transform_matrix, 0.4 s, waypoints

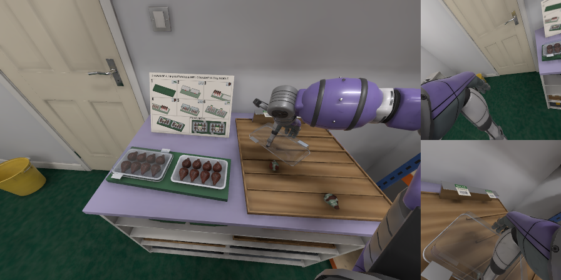R 367 -516 897, 0 0 -100, 0 -100 0, 96, tips 15 -17 120, 21 108 123, 4 108 124, -12 108 121. L 349 471 1112, 0 0 -100, -100 0 0, 96, tips 15 12 123, 21 -106 124, 4 -106 125, -13 -107 122. Base. Head -34 42. Camera 166 -47 1282, 61 -42 -68, -56 -83 0
right matrix: 1.000 0.001 0.000 0.367 0.001 -1.000 -0.003 -0.516 0.000 0.003 -1.000 0.897; gripper: 0.096; thumb: 0.015 -0.017 0.120; index: 0.021 0.108 0.123; middle: 0.004 0.108 0.124; ring: -0.012 0.108 0.121
left matrix: 0.001 -1.000 0.004 0.349 -1.000 -0.001 -0.001 0.471 0.001 -0.004 -1.000 1.112; gripper: 0.096; thumb: 0.015 0.012 0.123; index: 0.021 -0.106 0.124; middle: 0.004 -0.106 0.125; ring: -0.013 -0.107 0.122
base: 0.000 0.000 0.000
head: -0.600 0.741

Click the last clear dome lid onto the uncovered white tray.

right matrix: 0.969 0.248 -0.001 0.397 0.248 -0.969 0.008 -0.420 0.001 -0.008 -1.000 0.896; thumb: 0.016 -0.014 0.121; index: 0.021 0.104 0.125; middle: 0.004 0.105 0.124; ring: -0.012 0.107 0.121
left matrix: -0.001 -1.000 -0.001 0.349 -1.000 0.001 0.000 0.471 0.000 0.001 -1.000 1.112
head: -0.598 0.741
